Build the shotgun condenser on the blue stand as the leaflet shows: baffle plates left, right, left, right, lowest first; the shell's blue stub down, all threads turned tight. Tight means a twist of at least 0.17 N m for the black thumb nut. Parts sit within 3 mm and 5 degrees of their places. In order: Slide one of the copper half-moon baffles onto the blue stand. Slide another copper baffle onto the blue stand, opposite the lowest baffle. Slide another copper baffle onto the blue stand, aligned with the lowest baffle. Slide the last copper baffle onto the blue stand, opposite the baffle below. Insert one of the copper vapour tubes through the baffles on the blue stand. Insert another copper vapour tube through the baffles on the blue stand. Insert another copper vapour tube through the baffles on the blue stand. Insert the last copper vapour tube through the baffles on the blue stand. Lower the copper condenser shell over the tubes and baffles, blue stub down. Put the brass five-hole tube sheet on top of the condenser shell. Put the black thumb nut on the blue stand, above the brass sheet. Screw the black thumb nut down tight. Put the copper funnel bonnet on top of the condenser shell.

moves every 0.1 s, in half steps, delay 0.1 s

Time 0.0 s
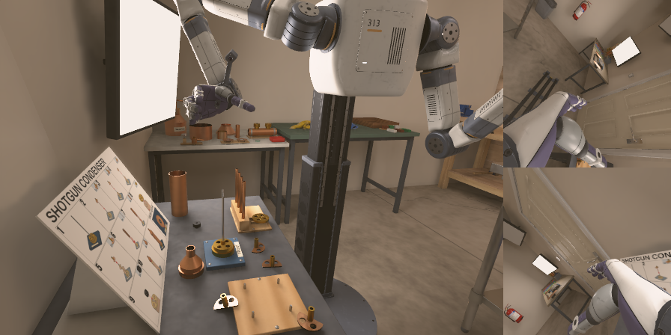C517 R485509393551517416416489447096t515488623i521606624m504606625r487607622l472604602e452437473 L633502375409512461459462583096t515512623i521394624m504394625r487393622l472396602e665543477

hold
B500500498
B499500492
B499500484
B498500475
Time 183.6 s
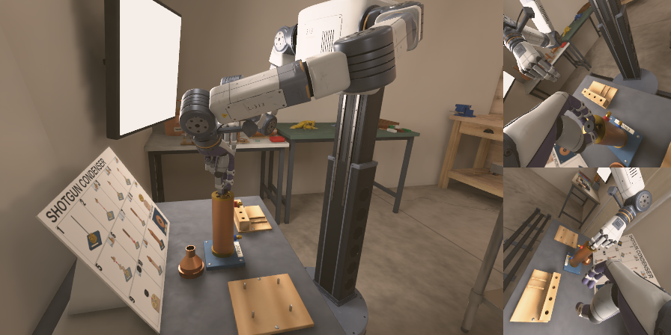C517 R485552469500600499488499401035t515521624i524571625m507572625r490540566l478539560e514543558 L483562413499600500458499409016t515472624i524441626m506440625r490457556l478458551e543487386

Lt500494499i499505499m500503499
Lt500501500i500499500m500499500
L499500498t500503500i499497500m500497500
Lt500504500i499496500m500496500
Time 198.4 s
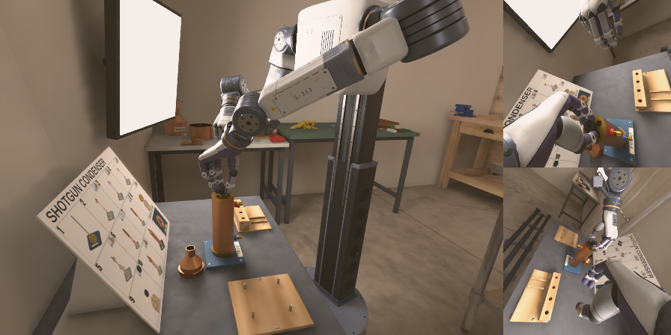C517 R485552469500600499488499401035t515521624i524571625m507572625r490540566l478539560e514543558 L482562413500600500570500429016t516472624i525441626m506440625r490458556l478458551e565478371

L500500497500590500500
L500500497500606500500
L502500499499614498500
L500500497499618498500t499484495i497512495r499499500e402502562
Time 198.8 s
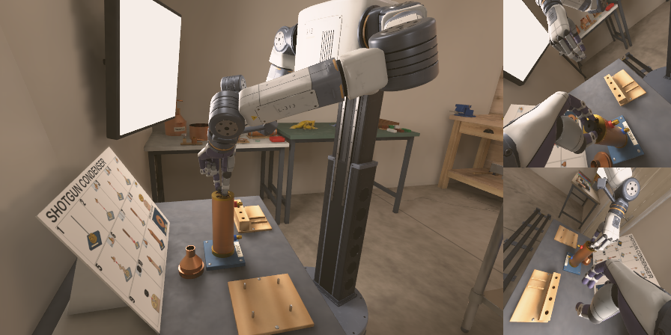C517 R485552469500600499488499401035t515521624i524571625m507572625r490540566l478539560e514543558 L482562413499600500512500401016t516472624i525441626m506440625r490458556l478458551e554487378

L500500497499612498500
L500498497499572498500
L500498497499530498500t500488496i497509497m500507497
Lt500496499i499503499m500502499
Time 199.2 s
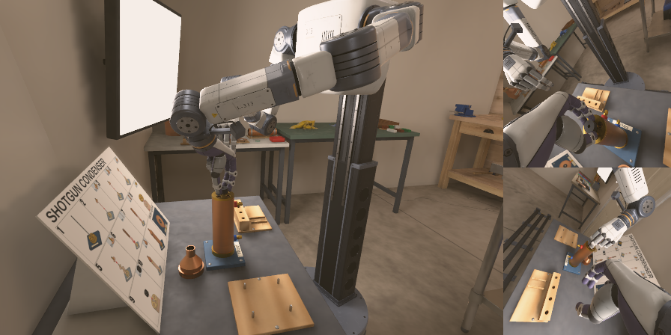C517 R485552469500600499488499401035t515521624i524571625m507572625r490540566l478539560e514543558 L482562413500600501452500413016t515472624i525442625m506440625r490457556l478458551e542487387

Lt500501500i500499500m500499500
Lt500503500i501497500m500497500
L499500498t500505500i500495500m500495500
Lt500505500i500491499m500492499r501502503l501502504
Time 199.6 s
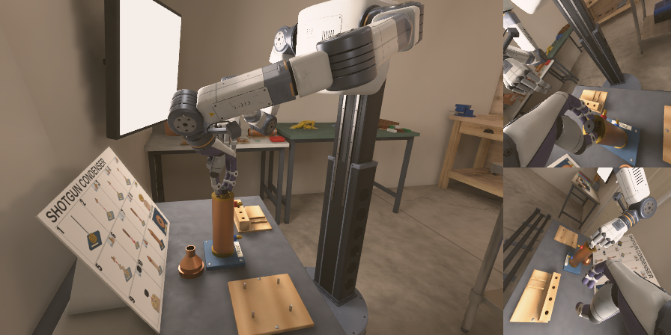C517 R485552469500600499488499401035t515521624i524571625m507572625r490540566l478539560e514543558 L482562413500600500451500413021t515474624i525439626m506438625r490457556l478458551e542487387

Lt500500501i499493500m500494500r501503504l500501503
Lt500498500i499496500m500497500r500501506l500502505
L500500500500492500500r500500504l500501504
L498500501500452500500t500499500r500500502l500500503e536498471
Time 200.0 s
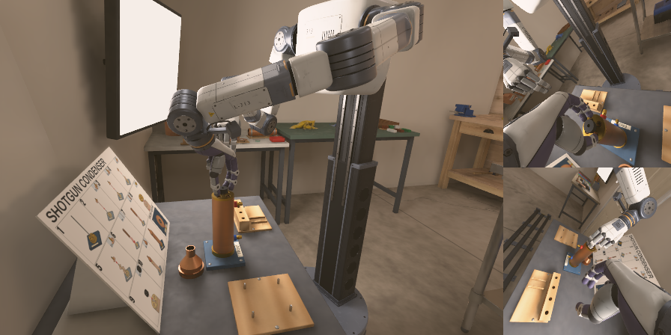C517 R485552468500600499488499401035t515521624i524571625m507572625r490540566l478539560e514543558 L482562413500600500451500413030t515476624i524431625m506431625r490460561l478460556e542487387

L500502500500410500500r500500502l501500502
L502500499500388500500r500500502l501500502e592496437
L502500499500384500500
L499498498500388503500r500500502
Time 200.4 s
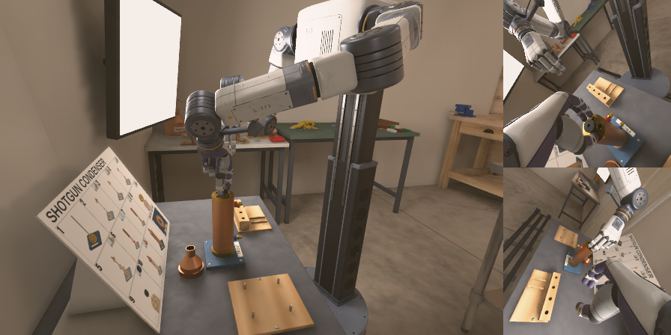C517 R485552468500600499488499401035t515521624i524571625m507572625r490540566l478539560e514543558 L482562413501600499510499401030t515476625i524431625m506431625r490460564l479461559e558486376

L498498501500394503500e568466460
L497498502501414502500e534446472
L497498502501440502500e504438485
L500500500501456502500e490440493
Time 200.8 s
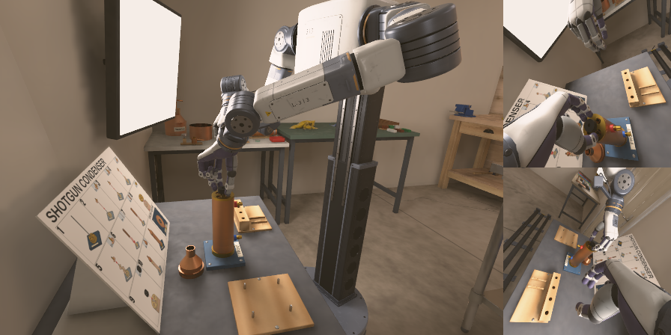C517 R485552469500600499488499401035t515521624i524571625m507572625r490540566l478539560e514543558 L482562413501600499570499429030t515476625i524431625m506431625r490460566l479461559e566477370

L499500498501462502500
L500500497500464500500e480452503
L503500500500464500500
L502498503502460499500
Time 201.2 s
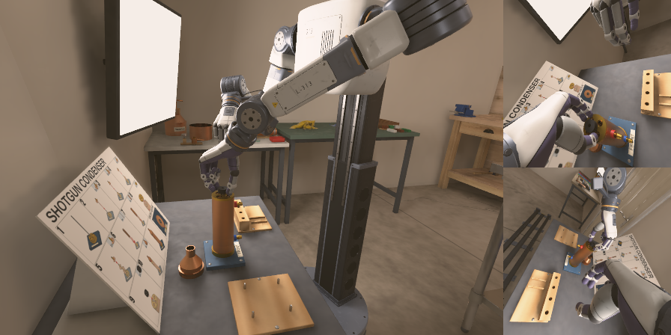C517 R485552468500600499488499401035t515521624i524571625m507572625r490540566l478539560e514543558 L482562412500600499587500450030t515476625i524431625m506431625r490460566l479461559e563467370

L500500503502452499500
L499500498500444500500
L499500496498442501500
L498500497498434501500
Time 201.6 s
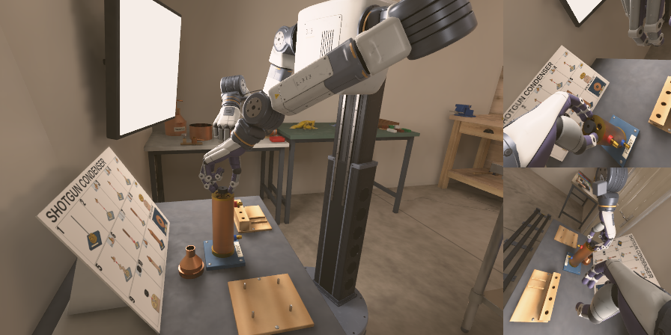C517 R485552469500600499488499401035t515521624i524571625m507572625r490540566l478539560e514543558 L482562413501600500599499483030t515476625i524431625m506431625r490460566l479461559e569477369

L498500497500412500500e495558516
L497500500500394500500
L497500500498384501500e447556539
L500500500498380501500
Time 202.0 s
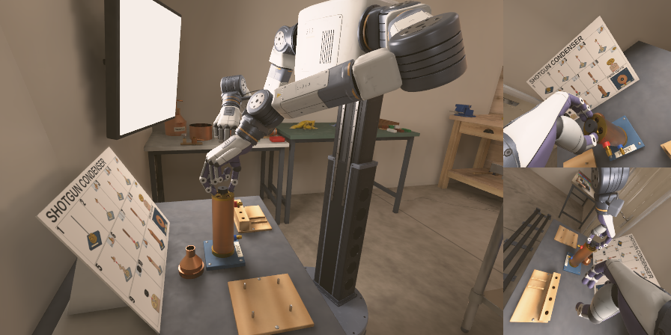C517 R485552469500600499488499401035t515521624i524571625m507572625r490540566l478539560e514543558 L482562412500600501589499546030t515476625i524431625m506431625r490460566l479461559e565489374

L500500500497382500500e426550557
L500502500499384498500
L501502502500382497500
L502502503500396497500e443538564
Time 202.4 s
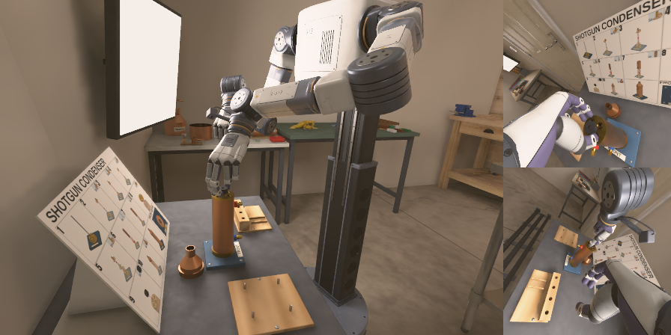C517 R485552469500600499488499401035t515521624i524571625m507572625r490540566l478539560e514543558 L482562412499600500534500594031t515476625i524431625m506431625r490460566l479461559e554497383

L502502503499440498500
L501500502499478498500
hold
L500500500
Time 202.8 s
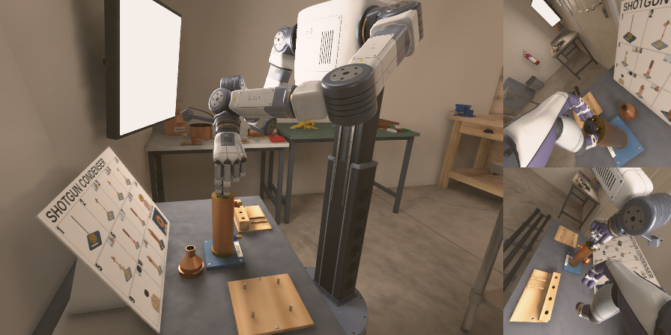C517 R485552469500600499488499401035t515521624i524571625m507572625r490540566l478539560e514543558 L482562412500600500486500599030t515476625i524431625m506431625r490460566l479461559e547503392

hold
hold
Lt500497500i500502500m500502500
Lt500494500i500505500m500504500
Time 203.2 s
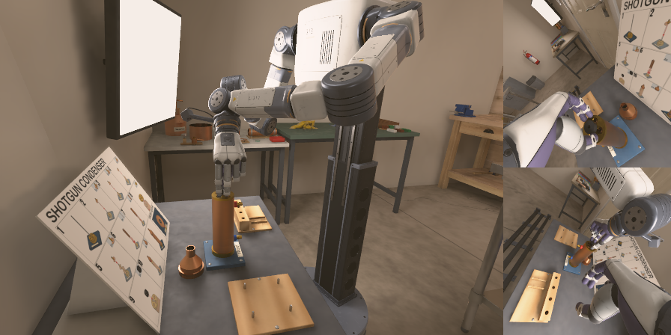C517 R485552469500600499488499401035t515521624i524571625m507572625r490540566l478539560e514543558 L482562412500600500486500599030t515476625i524431625m506431625r490460566l479461559e547503392

L502500499i500505500m500504500
Lt500500499i500505500m500504500
L500500497i500505500m500504500
Li500505500m500504500
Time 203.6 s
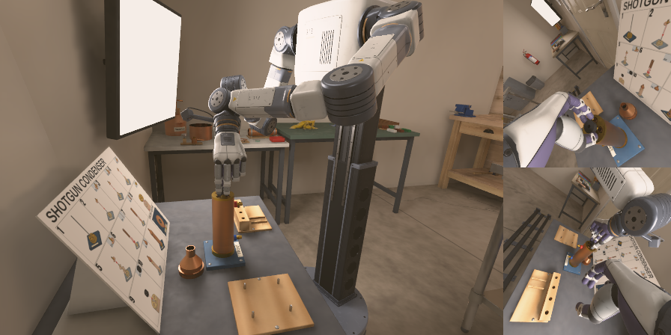C517 R485552469500600499488499401035t515521624i524571625m507572625r490540566l478539560e514543558 L482562412500600500487500599023t515474625i524437625m506436625r490460566l479461559e547503392

Li500505500m500505500
Li500506500m500505500
Lt500499500i500500499m500505500
Lt501493499i499503499m500501499
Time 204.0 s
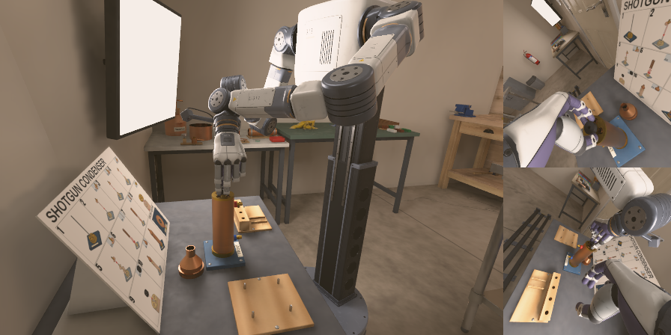C517 R485552468500600499488499401035t515521624i524571625m507572625r490540566l478539560e514543558 L482562411500600500486500599020t515476624i524442626m506441626r490460566l479461559e547502392

Lt501486497i498506497m500504497r500500497l500500498
Lt501483496i498508498m500505497
L500500500500502500500t501487497i499507498r500500497l501500497
L500500500500534500500t501487497r500500497
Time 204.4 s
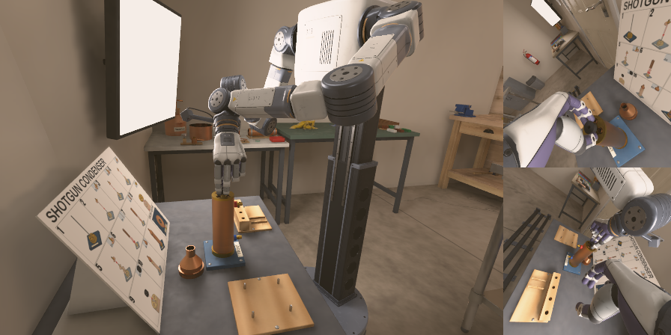C517 R485552469500600499488499401035t515521624i524571625m507572625r490540566l478539560e514543558 L482562412500600500487500599018t515474624i524442625m507440625r490460563l479461558e547503392

L499500498500578500500l501499498
L499500498500608500500m499506497r500500497l500500498e554456435
L500500500500616500500t501486496l500500498
L500500500502618499500t501483495i498508497m499506497r500500497l500500498e570446436
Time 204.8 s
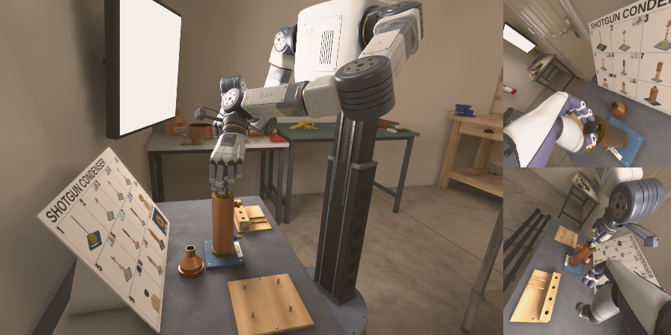C517 R485552469500600499488499401035t515521624i524571625m507572625r490540566l478539560e514543558 L482562412500600500541500591017t516474624i524442626m506441625r491460560l479460555e556495381

L500500500502620499500t500482495i498509496m500507497l500499498
L500500500503618500500r499499498l500499498e564442453
L501500502503618500500
L503500500501602502500l500499499e524438475
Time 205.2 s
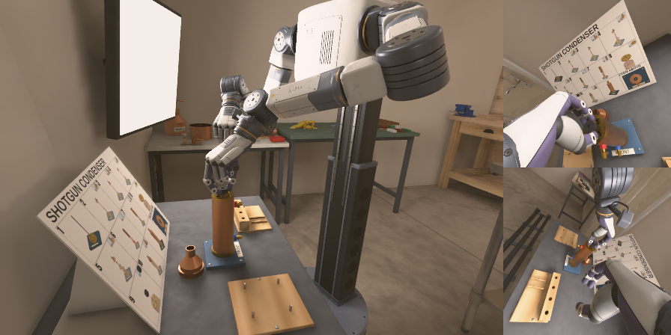C517 R485552469500600499488499401035t515521624i524571625m507572625r490540566l478539560e514543558 L482562412501600500596499529017t516473624i524441625m506441625r490459557l479459552e568484371

L502500499501576502500r500499499l500499499
L502500499503560500500
L503500500502558499500t498484496r500498499
L502500499500552500500
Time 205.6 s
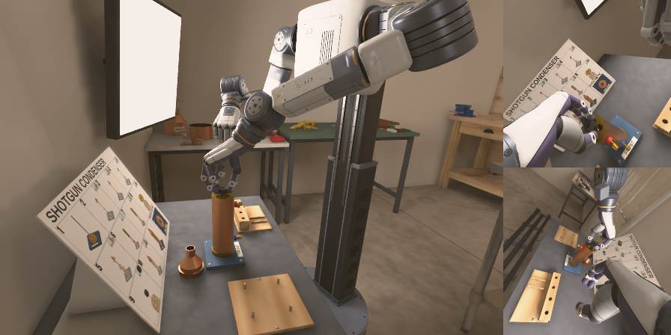C517 R485552469500600499488499401035t515521624i524571625m507572625r490540566l478539560e514543558 L482562413501600500597499474017t516472624i525441625m506440625r490458556l478458551e566472369

L500500497500544500500e469458508
L499500496500538500500e498506501
L499500496500538500500
L500500497502538499500e522558499
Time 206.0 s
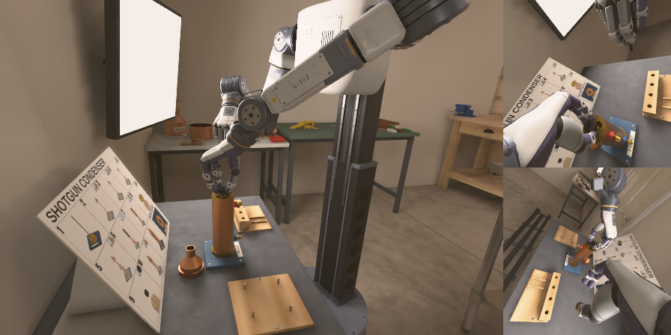C517 R485552469500600499488499401035t515521624i524571625m507572625r490540566l478539560e514543558 L482562413500600499584499445017t515472624i525441625m506440625r490457556l478458551e564470370

L500500497502538499500
L500500497502548499500e512568509
L500500497500570500500e493574520
L500500497502590499500
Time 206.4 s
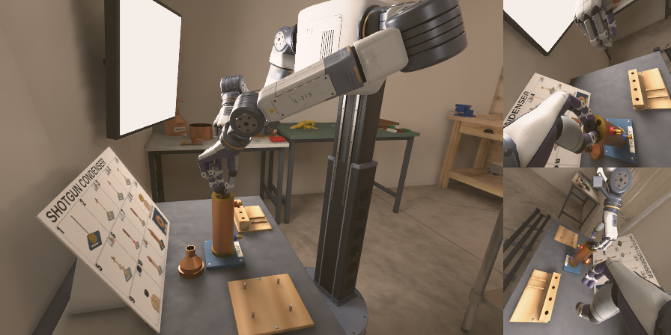C517 R485552469500600499488499401035t515521624i524571625m507572625r490540566l478539560e514543558 L482562413500600499562499421017t515472624i525441625m506440625r490457556l478458551e566483372

L500500497502606499500
L500500497502614499500
L500500497502618499500e399502562
L500500497500612497500
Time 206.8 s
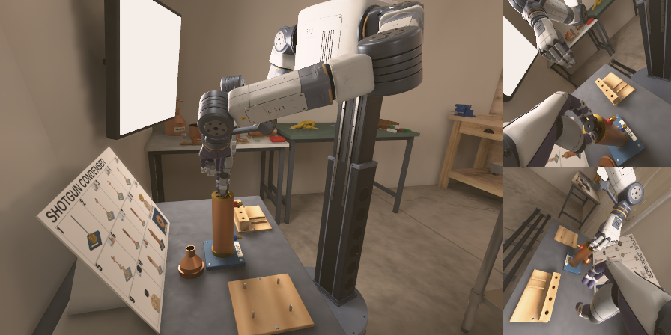C517 R485552469500600499488499401035t515521624i524571625m507572625r490540566l478539560e514543558 L482562413500600500491500400017t515472624i525441625m506440625r490457556l478458551e550488382

L500498497499572498500
L500498497499528498500t500489497i498508498m500507497
Lt500496499i499503499m500502499
Lt500501500i500499500m500499500
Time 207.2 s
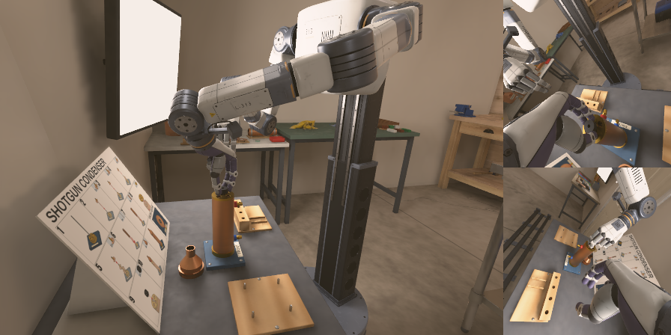C517 R485552469500600499488499401035t515521624i524571625m507572625r490540566l478539560e514543558 L482562413500600500451500413017t515472624i525441626m507439625r490457556l478458551e542487387

Lt500503500i500497500m500497500
L499500498t500505500i500495500m500496500
Lt500505500i500491500m500493500r500502504l501502502
Lt500501500i499494500m500493500r500501504l501503503
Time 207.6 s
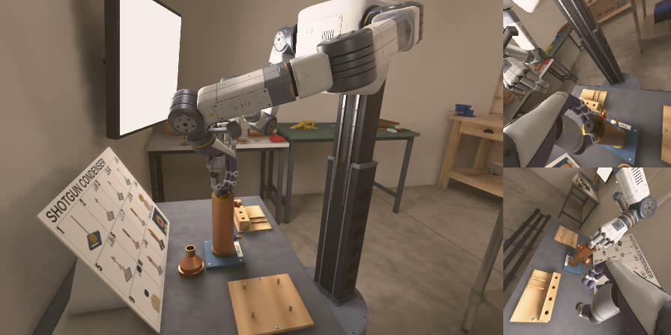C517 R485552469500600499488499401035t515521624i524571625m507572625r490540566l478539560e514543558 L482562412500600500451500413024t515475624i525437626m507436625r490457556l478458551e542487387

Lt500499500m500497500r500502507l500501504
L498500501500494500500t500498500l500501503
L498500501500454500500r500500503
L500500500500410500500r500500502l500500502e572502447
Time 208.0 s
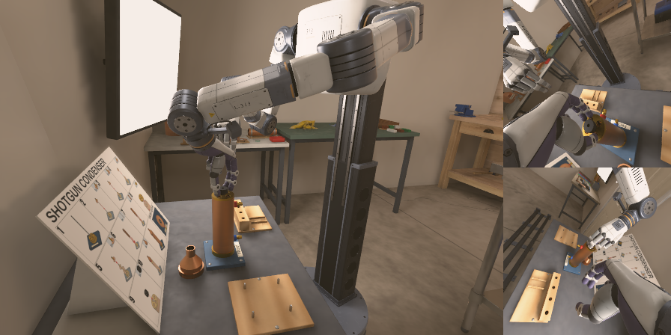C517 R485552469500600499488499401035t515521624i524571625m507572625r490540566l478539560e514543558 L482562413500600499455500411030t515476624i524431626m507431625r490460563l478461556e544488386

L502500496500386500500r500500502
L502500499501382502500r500500502l501500502e596492442
L500500500501390502500l501500502
L498498501501402502500r500500501e566468461
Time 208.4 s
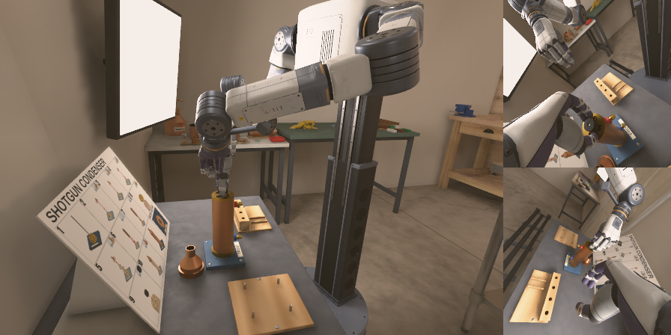C517 R485552468500600499488499401035t515521624i524571625m507572625r490540566l478539560e514543558 L482562412501600499531499405030t515476624i524431626m507431625r490460565l479461558e563486374

L497498502501418502500l500500501e539454472
L497498502501436502500l500500501e511444482
L500500500500450500500e494438489
L502500499500454500500
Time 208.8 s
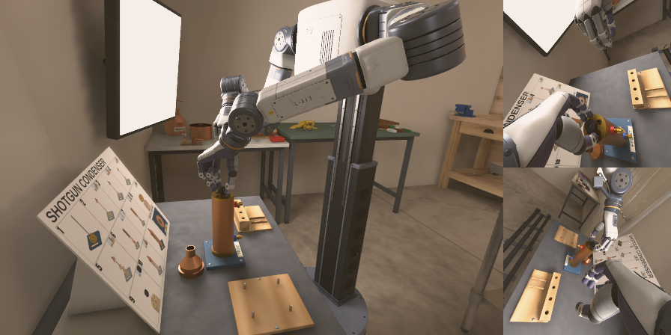C517 R485552469500600499488499401035t515521624i524571625m507572625r490540566l478539560e514543558 L482562412500600500576499435030t515476624i524431626m507431625r490460566l479461559e566476370

L500500500500456500500
L501500502500456500500
L501500502502450499500
L500500500500444500500
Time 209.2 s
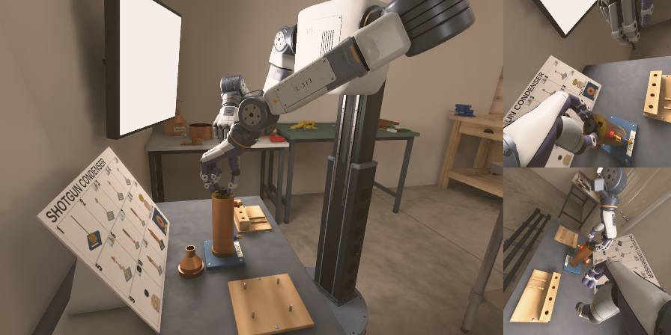C517 R485552469500600499488499401035t515521624i524571625m507572625r490540566l478539560e514543558 L482562413501600500592499461030t515476624i524431626m507431625r490460566l479461559e567472369

L498500497498440501500
L498500497498436501500
L498500497500418500500e499556516
L499500498500396500500
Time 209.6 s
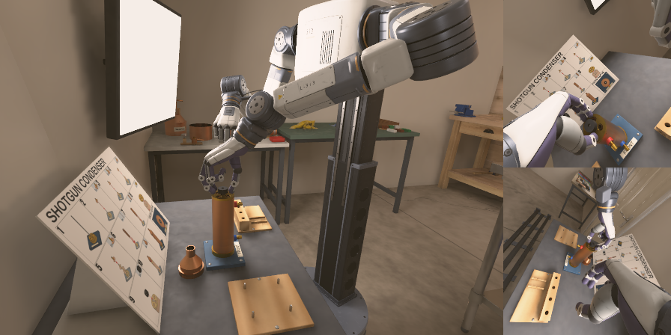C517 R485552468500600499488499401035t515521624i524571625m507572625r490540566l478539560e514543558 L482562412501600500600499504030t515476624i524431626m507431625r490460566l479461559e570484371

L497500500498384501500e453558537
L500500500498380501500
L499500498497380500500e426552557
L500502500499382498500
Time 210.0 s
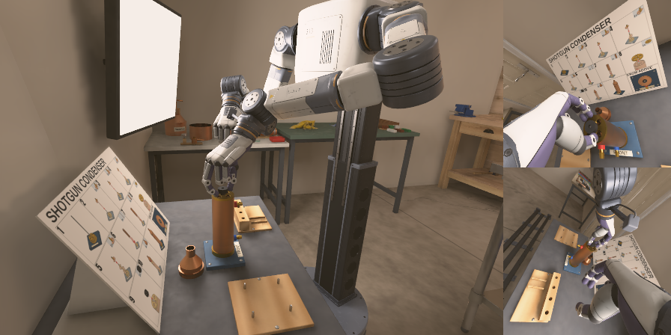C517 R485552469500600499488499401035t515521624i524571625m507572625r490540566l478539560e514543558 L482562412500600501565500576030t515476624i524431626m507431625r490460566l479461559e559496380

L501500502499382498500e429546569
L501500502499390498500
L501502502499430498500t501498500
L501502502500472497500
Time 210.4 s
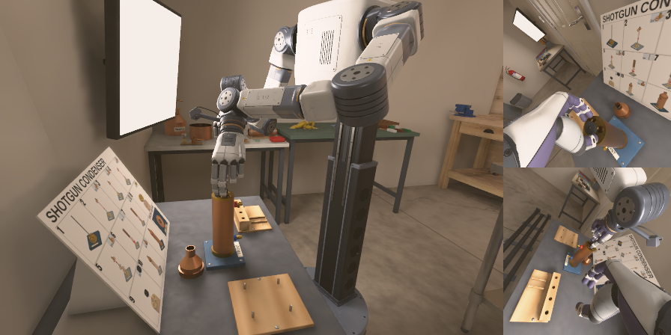C517 R485552469500600499488499401035t515521624i524571625m507572625r490540566l478539560e514543558 L482562412499600500492500600030t514476624i524431626m507431625r490460566l479461559e548505392

hold
hold
hold
hold
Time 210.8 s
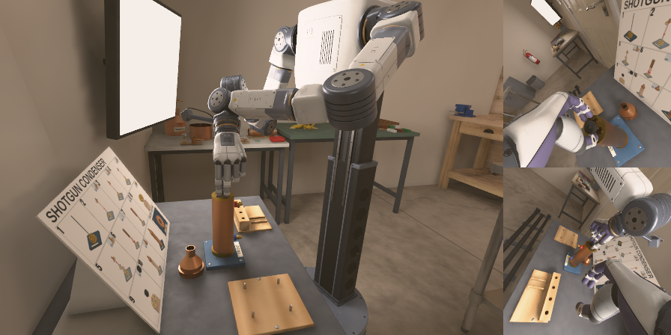C517 R485552468500600499488499401035t515521624i524571625m507572625r490540566l478539560e514543558 L482562412500600500486500599030t515475625i524431626m507431625r490460566l479461559e548505393

Li500506500m500505500
L502500499498500501500
Li500506500m500505500
Li500506500m500505500
